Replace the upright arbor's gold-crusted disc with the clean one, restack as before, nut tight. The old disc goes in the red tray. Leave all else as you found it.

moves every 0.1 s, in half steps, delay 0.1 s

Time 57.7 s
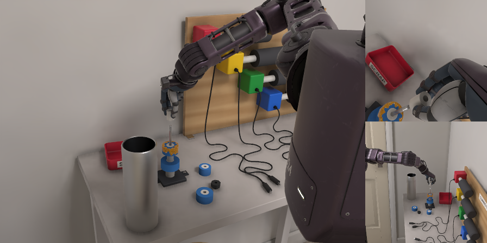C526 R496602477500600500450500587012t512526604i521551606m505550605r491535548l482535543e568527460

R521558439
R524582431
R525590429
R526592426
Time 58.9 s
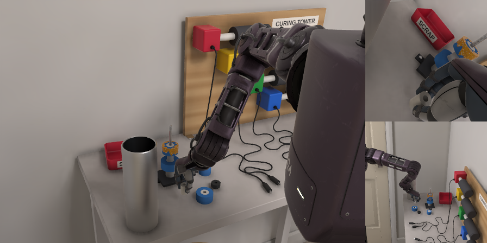C526 R506649450500600500450500587012t512526604i521551606m505550605r491535547l482536543e547555461

R500524497
hold
R499502499
hold
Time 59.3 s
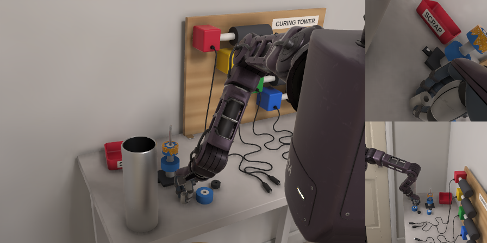C526 R506653449500600500450500587012t512526604i521551606m505550605r491535547l482536543e546557460

hold
R499500499t502512497i498492498m500496499r500501500
R499498499t501504499i499497499m500499499
Rt500499500i500501500m500501500r500499500
R500496500r500499500
R500480500t500498500i500502500m500502500
R499458499t500497500i500504500m500504500
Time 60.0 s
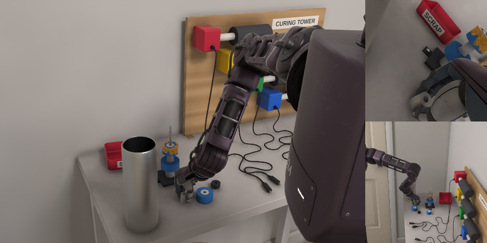C526 R506653450500600500450500587015t512524605i520553606m505552605r491535547l482536543e547556461

R500434497t500485500i500516499m500515500r500500502l500499501
R502418496t500477500i500524499m500524500r500499505l501498503
R500410497t500481500r500499504l500499504
R499410499l500499503
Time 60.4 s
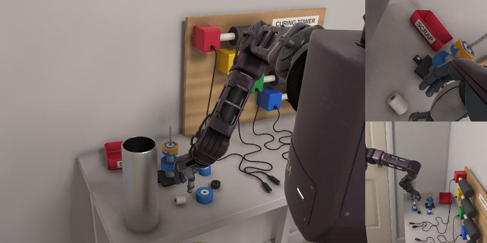C526 R506641450500600500450500587042t512511605i521567606m505566606r491534549l482534544e551549462

R497408500m500504500r500500502l501498503
R496410504l501499503
R492414515r500500502l501500503e551452494
R488418529r500500502l500500501e554452492
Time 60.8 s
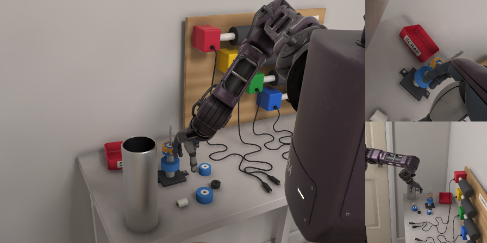C526 R506623450500600500450500587064t512501605i520578605m505577605r492534553l482532548e559536463

R482424549l500500501e549458489
R473432566r500500501
R465448584r500500501
R462470590
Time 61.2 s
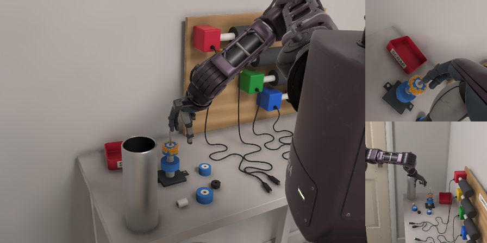C526 R503607460501600500450500587064t512501605i520578605m505577605r492534555l482533550e568528461

R465508582501500501500
R474546561
R485574535
R494586511
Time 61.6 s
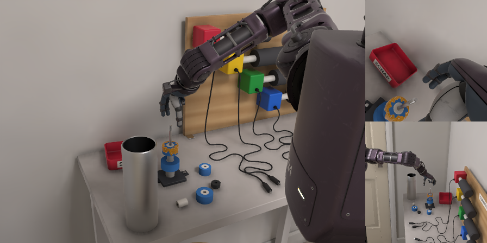C526 R496609477500600500450500587064t512501605i520578605m505577605r492534555l482533550e565531462

R500586497
R502578496t500504500i500496500m500497500
R500560497t501505501i499496501
R500540497t500503500i500497500
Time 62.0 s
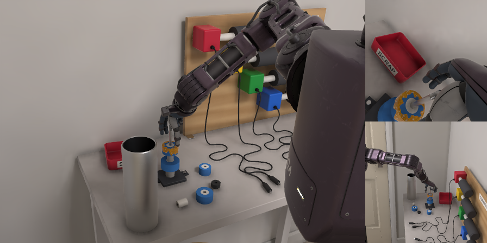C526 R495624478500600500450500587063t512501605i520577605m505577605r492534555l482533550e559537463

R500520497t500507500i499495500m500496499r500500499
Rt500500499i500500499m500499500r500501500
Rt500505500i500497500m500496500r500500499
Ri500495500m500495500r500500501
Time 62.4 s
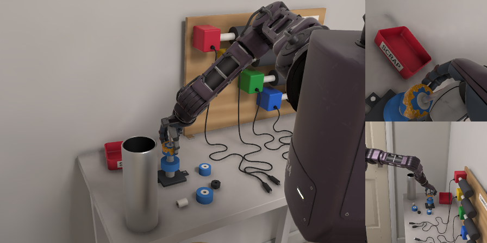C526 R495630478500600500450500587052t513507605i520572605m505573605r492534555l482533550e556539463

Rt500504500
Rt500503500i500495500m500495500
Rt500503499i500495500m500495500
Rt500498499i500495500m500495500
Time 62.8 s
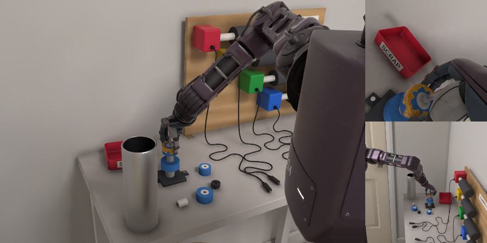C526 R495630478500600500450500587045t513510605i520567605m505568605r492534556l482533550e556539463

Rt500503500i500499500m500499500
Rt501514499i500495500m500496499r500500498l500500499
Rt502524496i499491499m500492498l501500498
Rt502525495i499489498m500489497r500500497
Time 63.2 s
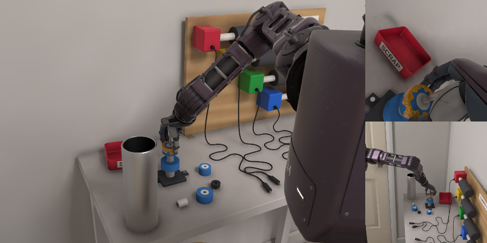C526 R495630478500600501450500587042t512511605i520566605m505565605r492534555l482533550e556539463

Rt502525494i499486497m500487496l501500498
Rr500500498l500500498
Rr500500498l500500498
Rr500500498l500500498
hold
R500486497m500488497r500500498l500501498
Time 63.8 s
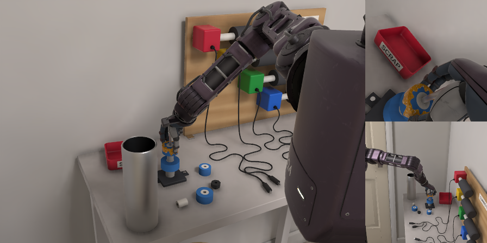C526 R495630478500600500450500587040t512512605i521565605m505565605r492534551l482533546e556539463

R500464497
R500440497
R499422496r500501498l500501499
R499408496
